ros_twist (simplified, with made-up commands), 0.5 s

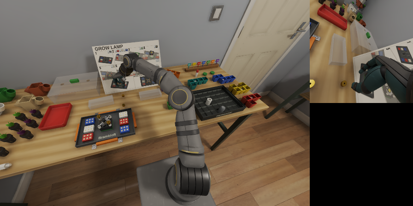R 610 198 89, 0 0 -100, 64 77 0, 17, tips 12 18 104, 13 61 105, 5 36 62. Base. Camera 16 138 549, 65 -18 -74, -26 -96 0

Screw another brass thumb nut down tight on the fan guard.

twist: {linear: {x: -0.001, y: -0.001, z: -0.118}, angular: {x: 0.00, y: 0.01, z: 0.00}}
gripper: {position: 0.018}
thumb: {thumb_x: 0.000, thumb_y: 0.000, thumb_z: 0.000}
index: {index_x: 0.000, index_y: 0.000, index_z: 0.000}
middle: {middle_x: 0.000, middle_y: 0.000, middle_z: 0.000}
cmd_vel: {linear: {x: 0.000, y: 0.000}, angular: {z: 0.000}}
